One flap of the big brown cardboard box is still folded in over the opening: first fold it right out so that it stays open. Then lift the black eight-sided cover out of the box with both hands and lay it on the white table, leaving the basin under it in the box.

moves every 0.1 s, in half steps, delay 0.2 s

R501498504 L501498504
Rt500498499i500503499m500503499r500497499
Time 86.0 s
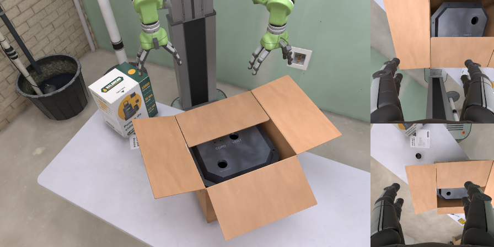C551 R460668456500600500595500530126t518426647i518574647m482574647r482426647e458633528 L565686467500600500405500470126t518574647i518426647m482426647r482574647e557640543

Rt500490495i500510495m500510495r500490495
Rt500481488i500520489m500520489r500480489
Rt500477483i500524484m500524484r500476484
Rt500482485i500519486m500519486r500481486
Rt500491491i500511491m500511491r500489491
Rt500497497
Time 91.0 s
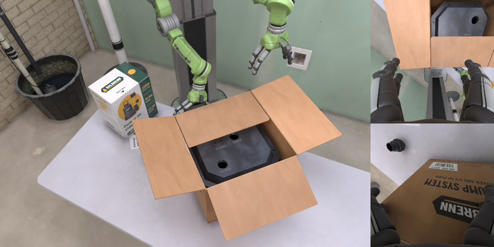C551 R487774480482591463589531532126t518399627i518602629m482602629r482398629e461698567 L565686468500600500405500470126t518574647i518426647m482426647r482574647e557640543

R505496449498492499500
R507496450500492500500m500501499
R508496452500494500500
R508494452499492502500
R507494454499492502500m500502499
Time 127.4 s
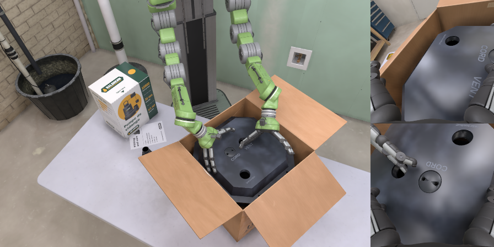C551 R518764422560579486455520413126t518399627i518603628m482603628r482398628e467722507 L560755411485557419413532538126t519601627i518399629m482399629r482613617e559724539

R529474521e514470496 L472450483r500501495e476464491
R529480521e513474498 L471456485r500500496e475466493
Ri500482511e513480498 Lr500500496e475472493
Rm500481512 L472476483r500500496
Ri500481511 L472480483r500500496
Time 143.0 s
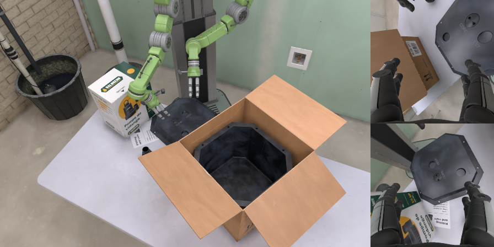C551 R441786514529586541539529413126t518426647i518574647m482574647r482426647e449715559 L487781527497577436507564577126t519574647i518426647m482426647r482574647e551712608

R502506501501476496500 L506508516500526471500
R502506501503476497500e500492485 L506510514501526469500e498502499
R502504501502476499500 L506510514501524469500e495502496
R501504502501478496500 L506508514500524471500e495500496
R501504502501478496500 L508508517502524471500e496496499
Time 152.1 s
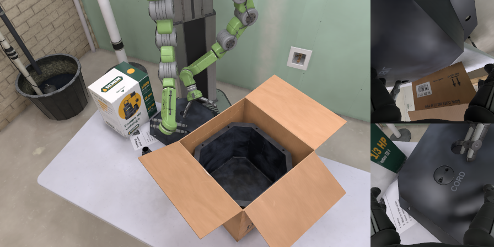C551 R445834516490578562597523487126t518400628i518600630m482606626r482398629e454753547 L493832535528569433596474512126t519601627i518393625m482399629r482602629e538750602

R503498532m500487509 L504476474i500511508
R501496532m500486509 L504476474i500511507
R502494530511478499500m500485510 L504474472i500511508
R500490529 L505470470489478507500i500511507
R497488530510478501500m500484510 L503468468i500511507
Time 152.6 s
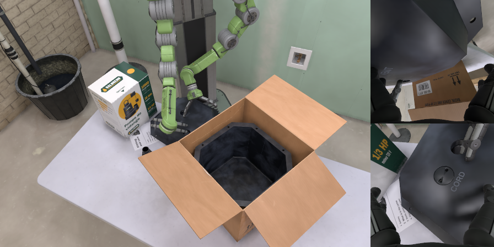C551 R446831515491578561597522487126t518400628i518600630m482605626r482398629e455752547 L494829534526570433596474511126t519601627i518396627m482399629r482602629e540749602

R497488530510478501500 L503468470491478508500
R497492530 L501468469i500511507
R497494532511478499500m500484510 L502474471489476507500
L502480473i500512507
L501486475
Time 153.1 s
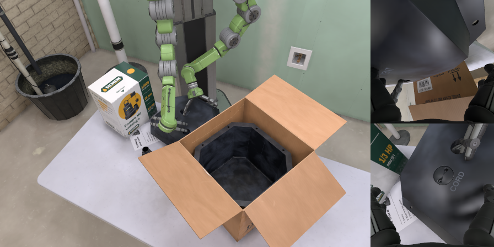C551 R446826513492578561596522485126t518400628i518600630m482604627r482398629e454750547 L494824532524570433596475508126t519601627i518397628m482399629r482602629e542748603

hold
Rm500484510 Li500512507
Li500511507
hold
hold
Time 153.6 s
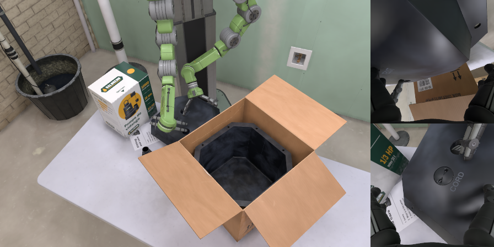C551 R446826513493578562596522484126t518400628i518600630m482605627r482398629e454749547 L494824532524570432596475508126t519601627i518398629m482399629r482602629e543748603

hold
R495508532510478501500m500483510e507502506 L501486467489476507500
R493508525510482501500e504498499 L500486456489480507500
R490508520511482499500e504498495 L499486448491482508500
R489508522511484499500m500484510e502500494 L498488445491484508500
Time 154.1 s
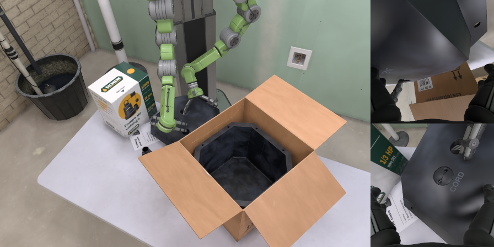C551 R446825512494578562596522482126t518400628i518600630m482604627r482398629e454748545 L494823530522569432597475506126t519601627i518397628m482399629r482602629e543747603

R490506518511486499500e502500492 L495482438489486507500
R490506518511488499500e501502490 L495482434489486507500
R491508516509488498500m500484510e500504487 L492480429489488509500
R490508514509488498500 L491478424489488509500
R492512514511488499500 L491482426491488510500
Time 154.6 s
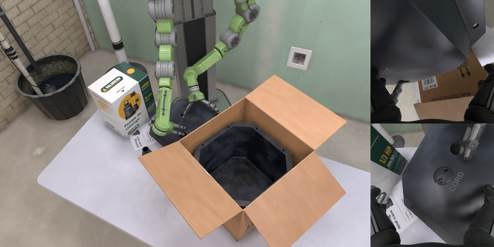C551 R444825507500578562594521472126t518400628i518600630m482604627r482398629e451745539 L493824520516570430597474496126t519601627i518397628m482399629r482602629e542748602

R494518519511486499500m500483510 L489486430490486512500i500512508
R499528525511484499500 L490496443490482512500
R501534532 L490502455490480512500
R501536538 L491504466
R503534540m500483510 L492502471
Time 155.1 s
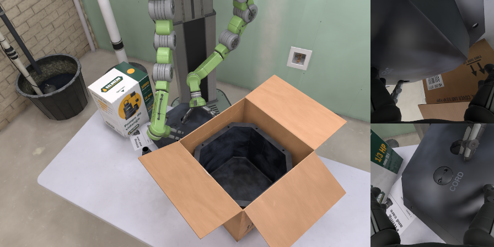C551 R442828503506578562591522464126t518400628i518600630m482603627r482398629e449744532 L492826511509570429596475488126t519601627i518397628m482399629r482602629e541749599

R505530541 L491500472i500513508
R505528541 L491498472
R505526541 L490494472
R505524541m500483510 L490492472491474510500
R503518538509476498500 L491492472489474507500
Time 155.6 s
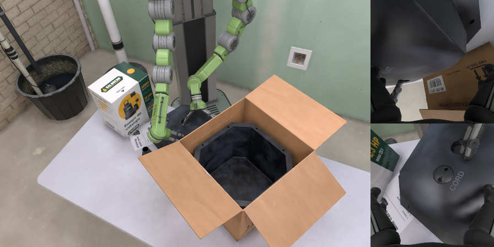C551 R442833503506578562591522464126t518400628i518600630m482603628r482398629e448745530 L493831511509570429596475487126t519601627i518397628m482399629r482602629e539750598

R504514537509478498500 L495490475490474505500
R502510534509482498500m500483510 L499492483493478504500i500514509
R500508527508484500500m500483510 L502496486495482503500
R498506520506486502500 L507498492498486501500
R498504514506490502500 L507500496498490501500
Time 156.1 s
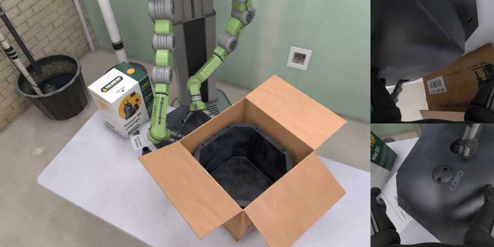C551 R442834503507579561590521462126t518400628i518600630m482602629r482398629e448745530 L492832511509569428596474487126t519601627i518398628m482399629r482602629e539750598

Rm500486508 L507500496
Li500511507
R499502516m500491506 Li500510506
Rm500492505 Li500509506
R499502516m500493505 L504496495
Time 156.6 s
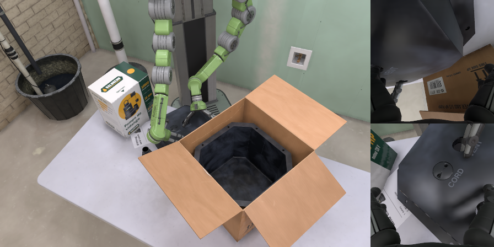C551 R441834502507579561591521463126t518400628i518600630m482598631r482398629e448745529 L493833511508569429596475487126t519601627i518400630m482399629r482602629e539750598

R496498505503492503500m500493505 L501496504499490498500i500508505
R492494498501492502500m500494505 L500494515499492496500i500507505
R490486493m500494505 L503486518
R487476494m500496503 L508478515i500502502
R487470494m500498501 L509472513500496500500i500499500
R487468496m500501500 L511470514i500498499
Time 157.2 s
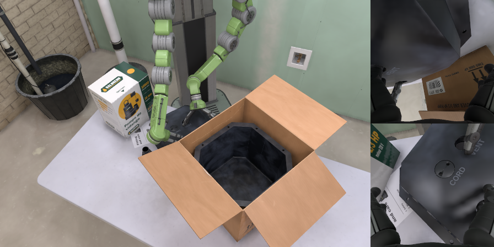C551 R439833501504578562591522466126t518400628i518600630m482596633r482398629e447744528 L493831514511569429596474490126t519601627i518405634m482399629r482602629e540750599

R487460496m500501499 L511460512i500494496
R487450494498498501500m500505496 L512452508i500494495
R487442496491498502500m500505496 L513438500501502496500i500495496
R484436497483498501500m500505496 L515424492505506491500
R483440495479498500500 L515410484508508488500
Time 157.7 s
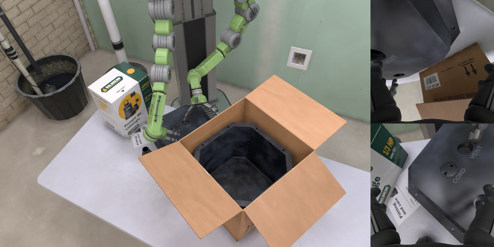C551 R436823499503579561592522467126t518400628i518600630m482599631r482398629e447741532 L496821516512570429596474491126t519601627i518400630m482399629r482602629e546747603

R484446491479498500500 L516402475510510486500
R484456485479498500500 L517396472510510486500
R483462478477498501500 L517394472510510486500
R485470475477498501500 L516394474511510484500
R485472473477498501500 L514394473511510484500
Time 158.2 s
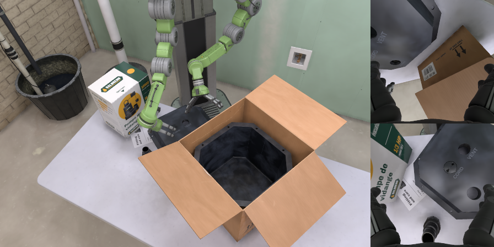C551 R431809496502589545592516465126t518400628i518600630m482602629r482398629e447740542 L500797511514574434592465480126t519601627i518398629m482399629r482602629e547739604

R486476471477498501500 L515394471511510484500
R488478471477496501500e500502508 L517394470510510486500e476486470
R489482474481496501500e499500510 L518396468510510486500e470494460
R491484481485498500500e498504508 L517396463511510484500
R495490490491500502500 L517400457511512483500
